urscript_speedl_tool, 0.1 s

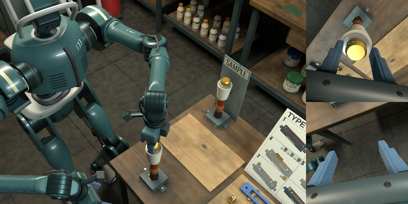R -163 1010 476, 43 86 27, 54 0 -84, 72. L 3 926 618, -1 100 -1, 36 2 93, 46. Base. Camera 1168, 0 76 65, 100 0 0

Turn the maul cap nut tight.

speedl(in_tool([0.000, 0.000, 0.000, 0.00, 0.00, 0.00]), a=5) # right
rq_move(88) # right
speedl(in_tool([0.003, -0.003, 0.001, -0.07, 0.01, -2.11]), a=5) # left
rq_move(148) # left
set_base([0.000, 0.000, 0.00])
